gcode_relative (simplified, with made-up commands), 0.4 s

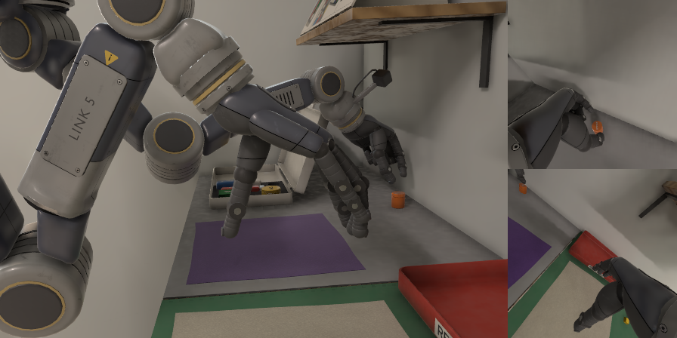R 449 -159 133, 0 0 -100, 100 0 0, 96, tips 15 -12 123, 21 106 124, 4 106 125, -13 107 122, -28 104 102. L 719 248 70, 31 -30 -90, -69 -72 1, 28, tips 15 -17 124, 15 -76 125, 6 -44 74, -10 -40 66, -21 -39 59. Base. Camera 396 -544 274, 5 97 -22, 100 -6 -5

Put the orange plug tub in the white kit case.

T2 G91 G1 X2.1 Y0.7 Z-2.8 A-0.2 B-0.1 C0.2 S27.5
